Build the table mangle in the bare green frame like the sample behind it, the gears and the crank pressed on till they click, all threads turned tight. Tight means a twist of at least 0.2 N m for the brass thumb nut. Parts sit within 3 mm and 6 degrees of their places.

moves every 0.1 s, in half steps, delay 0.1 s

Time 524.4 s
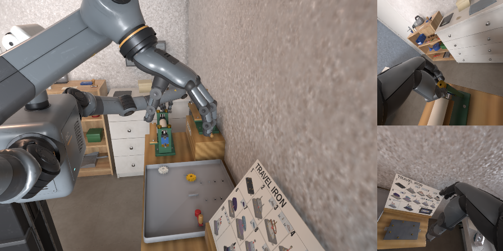C526 R496548347500600500598500479096t517487622i529606623m506607625r482607621e418546295 L466647600500600499580500439017t516471623i525437625m506438624r487460565e423610521

L498500500498576500500i499516494r500500497
L498500500498600500500m500511495e381540525
L498500500500612500500t504470487i499518493m500513494r500500497
L498500498500616498500t504466484i498520492m500515493r500500497
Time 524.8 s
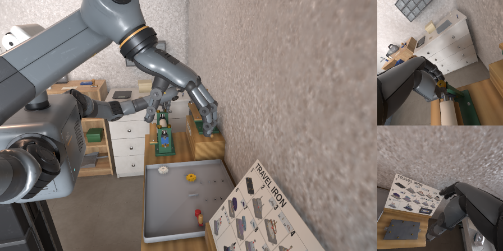C526 R496548347500600500598500479096t517487622i529606623m506607625r482607621e418546295 L466648600499600499531499405016t517470623i525437625m506439623r487460561e404619525

L498500500498616498500t505463482i498522491m500517492
L498498500498616500500i498523491r500499498
L498498500500614500500
L498498500500612498500t504464482r500499499
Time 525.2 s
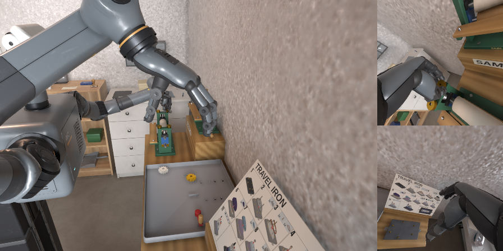C526 R496548347500600500598500479096t517487622i529606623m506607625r482607621e418546294 L466648600499600499448499415015t517469622i525437625m506438624r487459558e383620527

L498498500498608498500
L498498502498606498500m500517491r500499499
L498498502498598498500t502481493i499512496m500509496
L500498500498582500500t501500500i500501500m500501500r500500501
